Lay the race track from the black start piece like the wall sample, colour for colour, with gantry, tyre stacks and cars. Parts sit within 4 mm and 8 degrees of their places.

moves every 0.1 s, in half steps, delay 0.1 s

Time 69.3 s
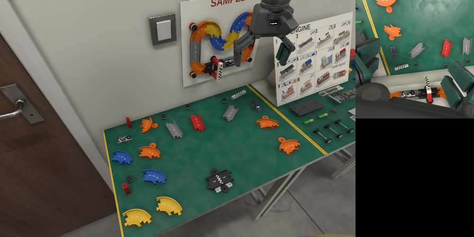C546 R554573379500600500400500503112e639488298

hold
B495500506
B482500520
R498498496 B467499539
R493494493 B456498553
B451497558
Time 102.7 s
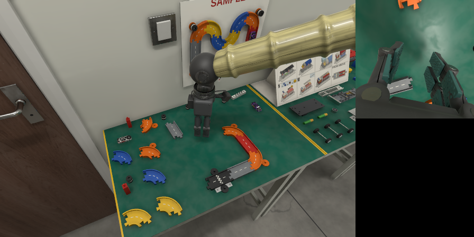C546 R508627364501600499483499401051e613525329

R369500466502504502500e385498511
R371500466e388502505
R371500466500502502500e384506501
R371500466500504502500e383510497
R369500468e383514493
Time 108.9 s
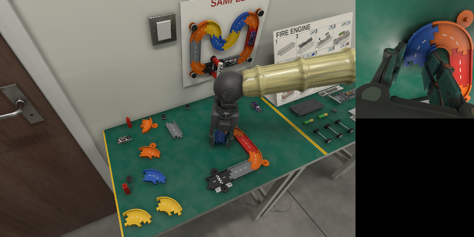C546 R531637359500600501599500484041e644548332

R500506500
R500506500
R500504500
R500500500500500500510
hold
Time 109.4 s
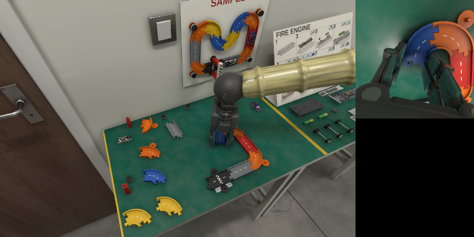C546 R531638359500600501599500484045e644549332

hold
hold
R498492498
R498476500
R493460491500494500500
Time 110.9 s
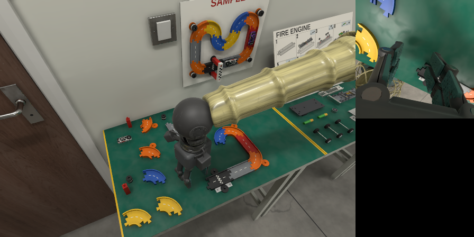C546 R501627316500600501570499571051e615542338

R441504416498456500500e419502510
R455514435498468502500e434506507
R473526462498480502500e459514509
R488528481498488500500e477518508
Re492512505
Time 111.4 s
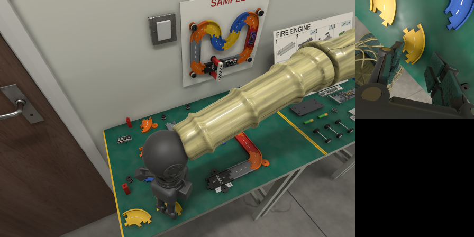C546 R490632301500600500549500587051e599544341

hold
R500498500
hold
R500508498
R500518496
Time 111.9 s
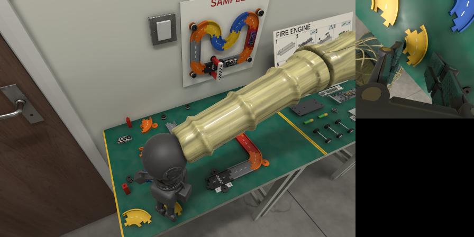C546 R490633301500600500548500588051e599544341

R500526494502500502500
R500524498
R500516498
R500508500
R498502500500500500486
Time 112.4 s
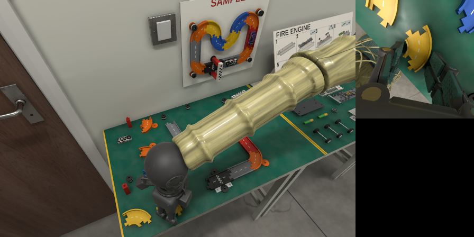C546 R490638300500600501548500588051e597546341

R500500500
R500500500
hold
R500486502500506500500e506498500
R504462506500512500500e515484493
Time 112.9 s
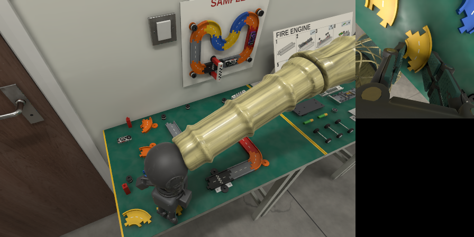C546 R490637300500600501550500587042e598546341

R518448523500528500500e539472487
R540448547500546500500e567468483
R555462566498558498500e583476481
R562482571500564498500e583486483
R560496569500566498500
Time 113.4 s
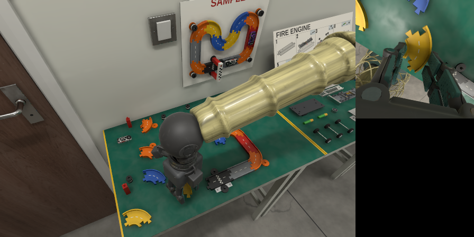C546 R501626313500600500581500558042e615540337

R556500568502568500500
R555500566502566500500e565490481
R558500568502566498500e563496481
R558500570500566498500e561496479
R560500571500566500500e558496477
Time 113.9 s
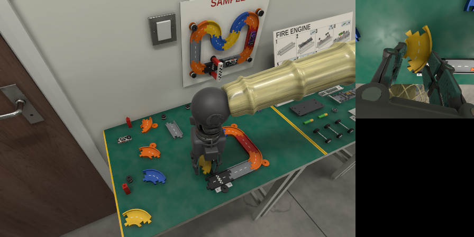C546 R517627331500600500600500500042e633538332

R560504569502562500500e555498480
R555516564502554498500e545508486
R540530549500542498500
R522540526500526500500
R509532509502514500500
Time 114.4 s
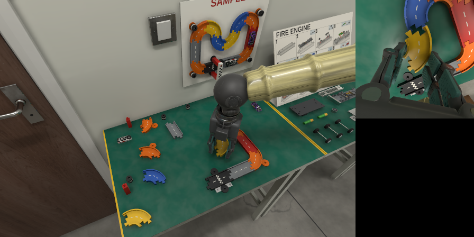C546 R529632346499600499590500457042e643540329

R502516500
R498502500
hold
hold
hold
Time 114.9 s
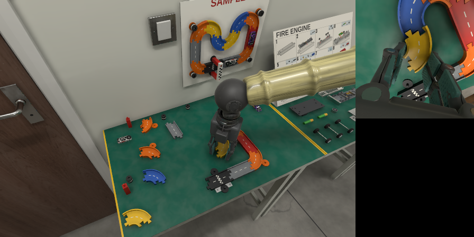C546 R530634346500600500589500454042e643541329

R500504498
R500508498
R498510500
R498508502
R498506500
R500506498
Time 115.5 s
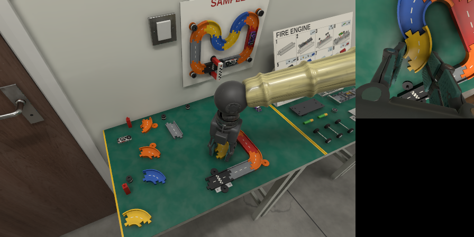C546 R530636346500600500589500454042e642541330

hold
hold
hold
R500504500
R500506500
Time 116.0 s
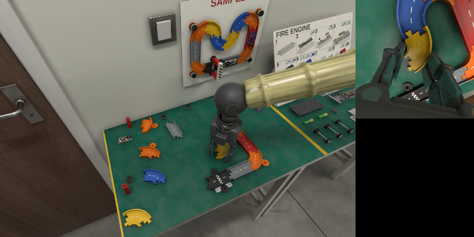C546 R530637346500600500589500455042e642542330

R500506500
R500502500498500500510
R500500500498500500509
hold
R498500500
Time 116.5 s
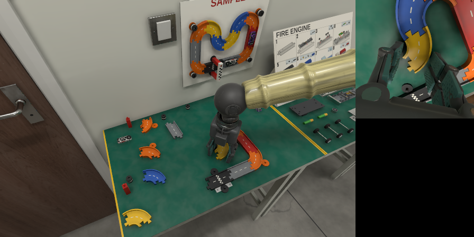C546 R530638346500600499589500454051e642542330

R498498500
R500484500e504498498
R498468500500504500500e504490494
R482454505500524500500e485476493
R463450515500546500500e463462495
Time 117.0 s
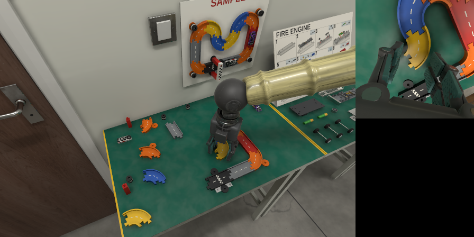C546 R528632347499600499585500448051e642540329

R444464523502562498500e442464505
R436484525500570498500
R436498527500572500500
R438498527502572500500e428474506
R442498523502570500500e432478503
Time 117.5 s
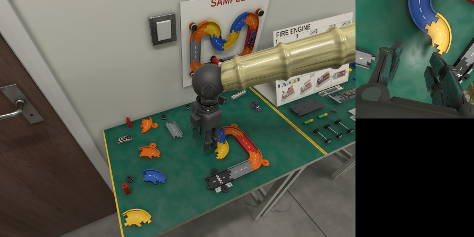C546 R512627353500600500539500408051e624531331

R444500525502572500500e432478501
R444500525500572500500e434476497
R446500522500572500500e433478495
R447500520502572500500e435478493
R447498520502572500500e435478491
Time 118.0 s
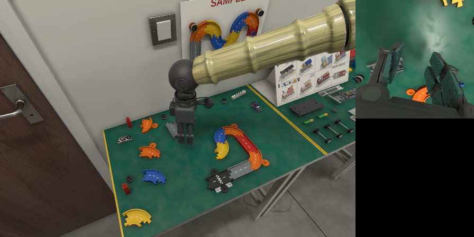C546 R498627360500600500473500404051e605525330

R447498520502572500500e433480491
R446500522502572500500e433482489
R448502522502572500500e431484487
R446500522502572500500e431486485
R446498522502572500500e429488486
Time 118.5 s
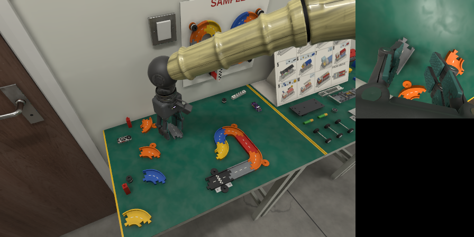C546 R484627366501600500419501442051e586521328

R442498523500572502500
R440500525500572502500
R438502525502572500500e420502482
R434502527502570500500
R434506527502566500500
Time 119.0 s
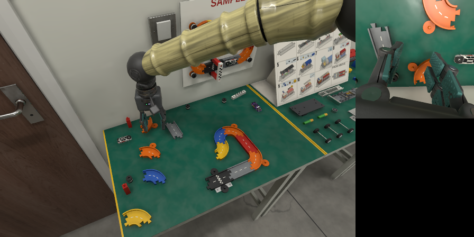C546 R467627373500600500400500505051e565521324

R448518522502554500500
R467530513502536500500
R485522507500518502500
R496508502500506502500
hold
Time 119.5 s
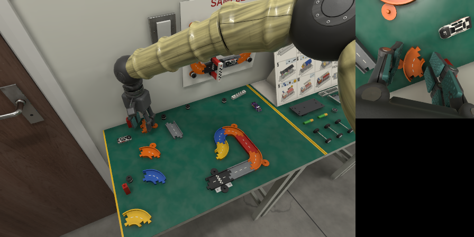C546 R459632377500600500406500534051e554525322

hold
R498512500e500508506
R496522500e497514508
R496524500500502500500e494514506
R498518500
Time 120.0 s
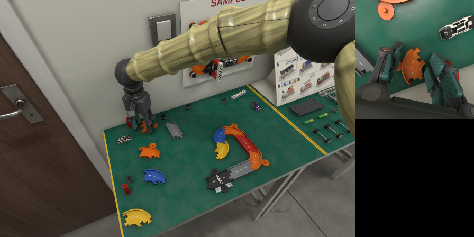C546 R458635377500600500406500535051e553527324

R500510498
R502504500500500500486
R500502500
hold
hold
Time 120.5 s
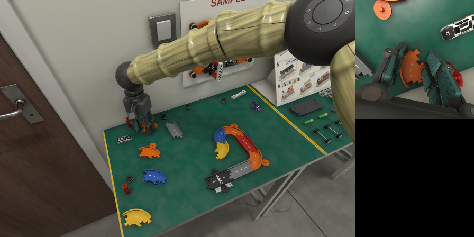C546 R458637377500600500406500535041e553527324

R500496498500496500500
R504476496500480500500
R507454491500462500500
R517450481500444500500e543482505
R524462472500432500500e553486510
R529478466500428500500e557490514
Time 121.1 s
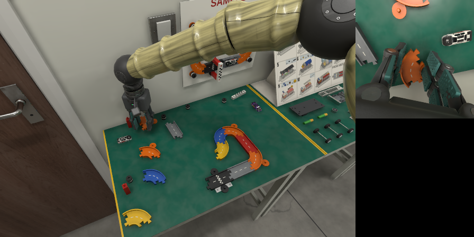C546 R461629373500600501400500503041e561523324

R529486464498426500500e555496514
R529494464498426500500e551502516
R529498466498428500500e550508518
R528500468500428500500e548510518
R526500468500426500500e545512516
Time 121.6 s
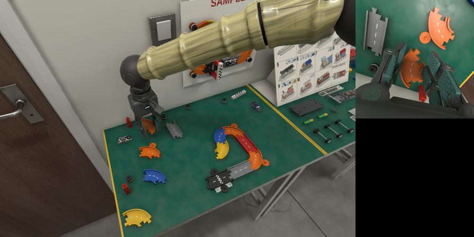C546 R469626364499600500421500439041e575524328

R526498468500426500500e543514517
R526500470498426498500e543516517
R526500470498428498500e539518515
R524500470500428500500e539520515
R524498470500426500500e539520515
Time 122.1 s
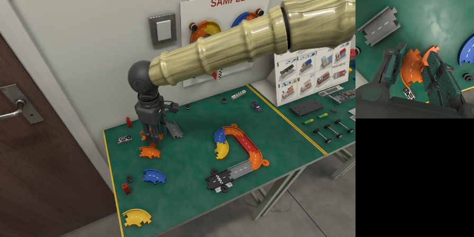C546 R475626356500600500477500403041e587528332

R524498470498426500500e537520515
R524502470498428500500e535520513
R524502470500428500500e535522513
R524498472500426500500e535522511
R524498470498426500500e533522511
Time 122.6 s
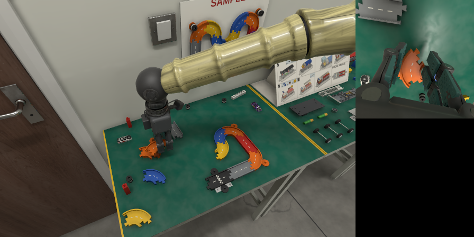C546 R482626348500600500544501410041e597533336

R524500470498426500500e531522512
R524500470500428500500e531522510
R526500470500428500500e531522510
R526500470500426500500e527522508
R526498470500426500500e529520508
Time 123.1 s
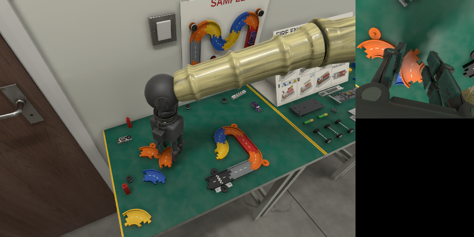C546 R489626340500600500591501459041e606539338

R526500468500426500500e529524508
R526500468498426500500e529522506
R527500466498426498500e527522506
R529500464500426498500e529520506
R529504462500426500500e529522506
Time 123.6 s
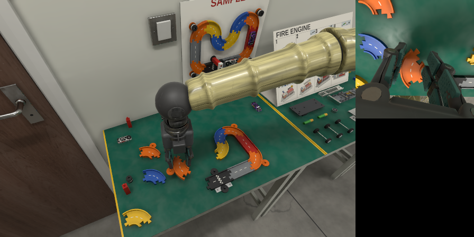C546 R496626331500600500596500527041e614544339

R531512461498428500500e531526506
R531518463498430500500e529528506
R524532472500440500500e517532509
R513540483500454500500e507532511
R504528494498474500500
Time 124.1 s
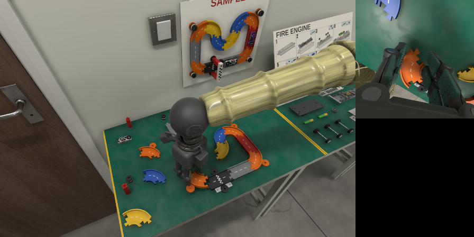C546 R503631322500600501563500577041e619552341

R500510498
hold
hold
R502502500502498500500
R502506498
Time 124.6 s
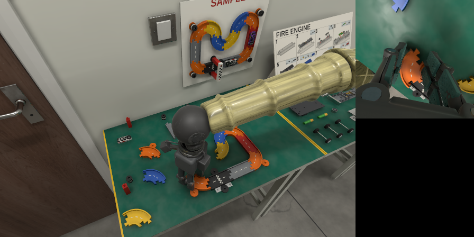C546 R503634322500600500557500582041e619553342

R502508498
R502508500
R502506500
R500506500
hold
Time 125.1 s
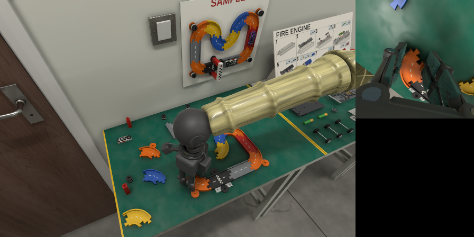C546 R504636322500600500557500582041e619554342

hold
hold
R500502498
R500506500502500500500
R500506500
R500502500500500500510
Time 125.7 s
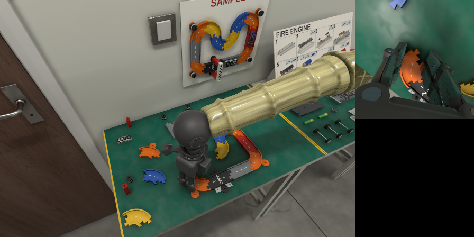C546 R504637322500600501556499583041e619554342

hold
hold
hold
R500496498
R500486498
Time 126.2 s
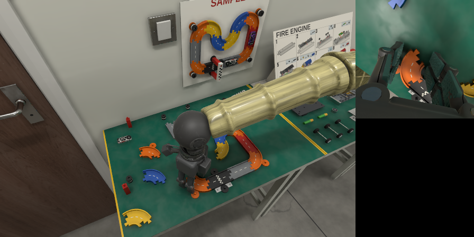C546 R504637322500600501556499583051e619554342

R496472500e500490496
R478466502500496500500e484492499
R456470503500492498503e458490503
R428482506500488498503e430492508
R410494505500484500500e413502511
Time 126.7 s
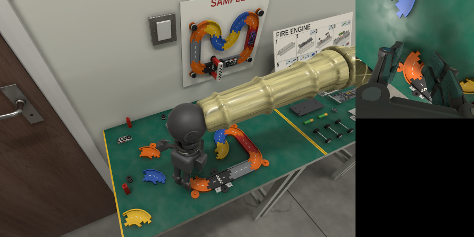C546 R497630322500600501553499585054e611551343

R412502505498484500500e417510511
R426504506498486500500e428508506
R446508504500490502500e448510504
R464514501e466514505
R482510499e484510503
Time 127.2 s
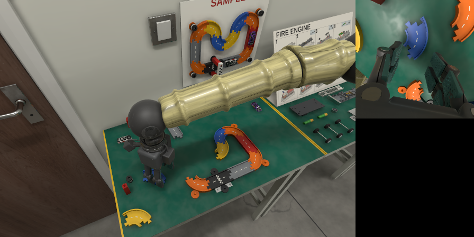C546 R478631324500600500543500591054e594554345

R496504500e496502500
hold
hold
R500512500500498500500
R502524498
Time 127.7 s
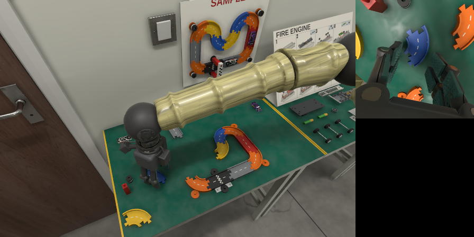C546 R477632324500600500542500591054e593554345

R502526498
R500520500
R500512500
R500506500500500500483
hold
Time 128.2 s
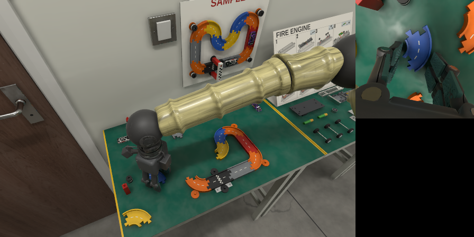C546 R477638324500600500542500591054e593556345

hold
hold
R500496500500504500500
R502476502500520500500e506488496
R506456504500540500500e513472491
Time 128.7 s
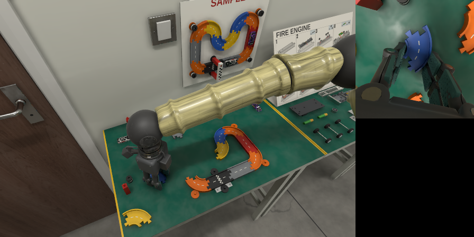C546 R477637324500600500544500590042e593555345

R517452511500558500500e521462486
R525462516500570498500e529460486
R532476520500574498500e533466487
R534484521500574500500e535468487
R534490521500574500500e535470487
